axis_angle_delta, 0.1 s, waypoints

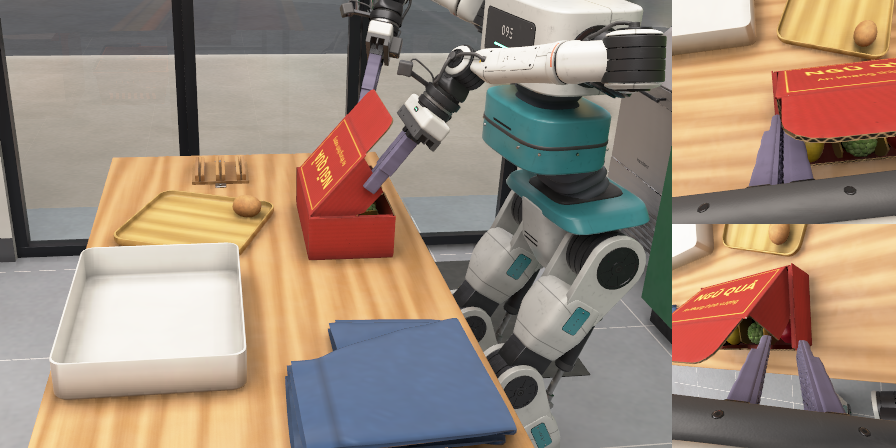R 422 -63 193, 34 42 -84, -32 -79 -52, 32. L 495 213 142, 59 -10 -80, -13 -99 2, 2. Base. Camera 957 1524 691, -26 -87 -41, -96 28 3

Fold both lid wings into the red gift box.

right position: 0.0 -0.2 0.4; rotation: 0.91 0.40 -0.11 9.3; gripper: 3.1
left position: -0.1 -0.1 -0.1; rotation: -0.07 0.98 0.19 0.7; gripper: 0.0
base: 0.0 0.0 0.0
